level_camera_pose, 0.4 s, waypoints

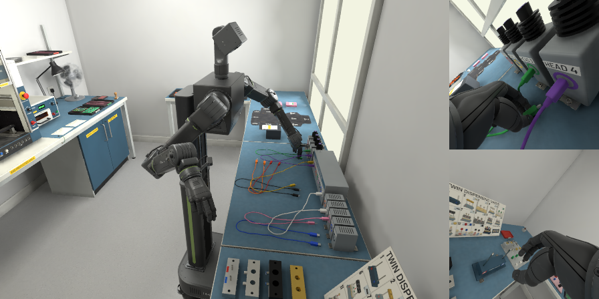R -53 537 613, 20 95 -23, 37 -29 -88, 25, tips 12 20 105, 20 58 105, 5 58 105, -8 33 55, -18 32 50. L 479 883 1566, 8 100 -3, -40 0 -92, 7, tips 13 -30 104, 19 -49 106, 5 -49 105, -8 -34 48, -18 -34 44. Base. Camera 1698, -1 46 89, 100 1 0
R487634403520595477537471412025t500500500i500500500m500500500r500500500l500500500 L620721642508600497460500408007t500500500i500500500m500500500r500500500l500500500 B500500500

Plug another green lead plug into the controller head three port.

Ri500501501l500500499 L617707644508600497465500406000t503479491i498511496m499510496r500499499
